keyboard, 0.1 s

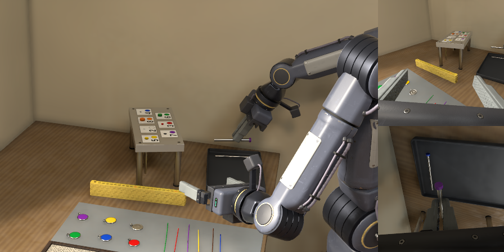R 169 672 1551, -46 87 17, 5 22 -97, 5. L 76 620 1163, -53 17 83, 85 15 51, 110. Camera 760, 2 39 92, 100 -6 0

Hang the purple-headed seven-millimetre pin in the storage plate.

R> a7 r12 s5 i5 q5 l1 x5
